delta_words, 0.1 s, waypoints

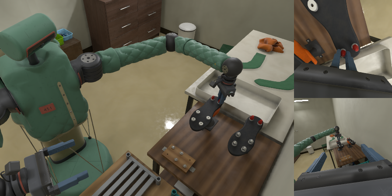R -192 521 295, 85 7 52, 52 -9 -85, 110. L 389 756 765, 0 100 -1, -16 0 99, 16. Camera 928, 0 70 72, 100 -1 0

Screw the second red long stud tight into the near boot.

R right 0 tipaway 0 L up 1 near 1 tipaway 0 open 11
